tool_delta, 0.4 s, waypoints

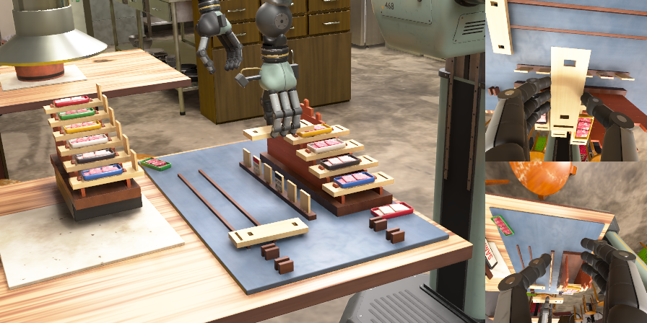R -78 383 1770, 15 96 -22, 80 1 59, 47, tips 0 -33 145, 23 32 146, 0 31 146, -23 32 147. L 54 439 1381, 0 100 0, -40 0 92, 45, tips 0 32 144, 23 -30 146, 0 -30 147, -23 -30 146. Base. Camera 616, -2 35 94, 100 5 0

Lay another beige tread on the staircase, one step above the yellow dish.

R500500500500500500501t500499500i500500500r500500500 L407584481500499500485t500478494i500512497m500513497r500511497 B500500500
